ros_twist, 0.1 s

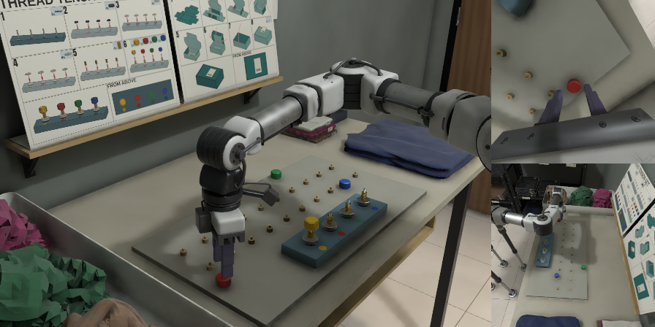R 574 328 61, 0 0 -100, -93 37 0, 42. Base. Camera -42 793 597, 70 -59 -40, -64 -77 0

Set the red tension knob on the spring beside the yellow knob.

twist: {linear: {x: -0.005, y: 0.001, z: -0.056}, angular: {x: 0.00, y: 0.00, z: 0.00}}
gripper: {position: 0.042}
cmd_vel: {linear: {x: 0.000, y: 0.000}, angular: {z: 0.00}}
